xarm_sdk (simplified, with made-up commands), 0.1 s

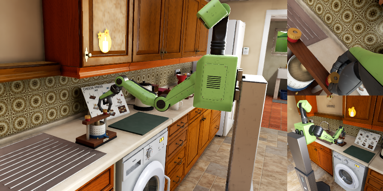R 701 -134 177, 0 -5 -100, 99 13 0, 22, tips 14 30 124, 24 67 125, 6 68 124, -10 42 57. Base. Camera -39 1105 605, 36 -91 -22, -93 -37 4
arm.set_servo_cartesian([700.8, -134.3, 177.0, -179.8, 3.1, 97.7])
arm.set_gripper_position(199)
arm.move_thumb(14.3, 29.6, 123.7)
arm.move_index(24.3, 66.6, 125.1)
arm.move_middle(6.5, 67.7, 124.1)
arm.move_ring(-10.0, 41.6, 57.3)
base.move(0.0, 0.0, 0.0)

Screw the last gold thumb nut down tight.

arm.set_servo_cartesian([701.3, -135.2, 177.9, -179.7, -1.9, 90.2])
arm.set_gripper_position(67)
arm.move_thumb(18.6, 60.5, 110.7)
arm.move_index(21.5, 52.0, 120.2)
arm.move_middle(5.8, 53.0, 118.5)
arm.move_ring(-10.0, 42.6, 56.3)
